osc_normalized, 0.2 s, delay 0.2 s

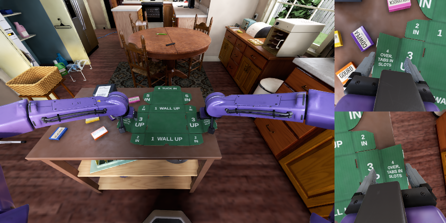R 578 -196 847, 46 -11 -88, 1 -99 13, 84. L 570 231 847, 45 12 -88, 4 -99 -12, 84. Base. Head 2 46. Camera 129 3 1351, 70 2 -72, 3 -100 0

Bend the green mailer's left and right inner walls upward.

[-0.002, 0.037, 0.079, 0.131, 0.006, 0.001, -0.74, 0.005, -0.036, 0.080, -0.128, 0.004, -0.006, -0.74, 0.000, 0.000, 0.000, 0.000, 0.000]
